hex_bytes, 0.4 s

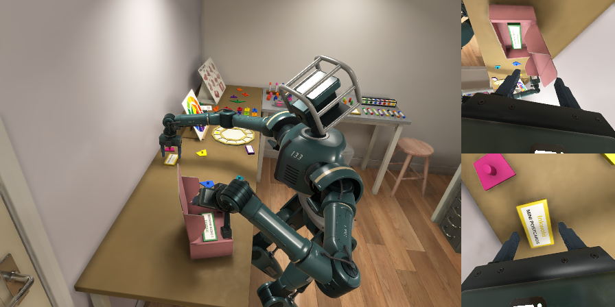R -282 878 1382, 0 100 -1, 99 0 -14, 79. L -40 599 678, -36 70 62, -92 -35 -14, 70. Base. Camera 916, 2 52 85, 100 -5 0

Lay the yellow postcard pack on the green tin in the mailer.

8007FE9077FE8017F65398008008008008008005DD800800800
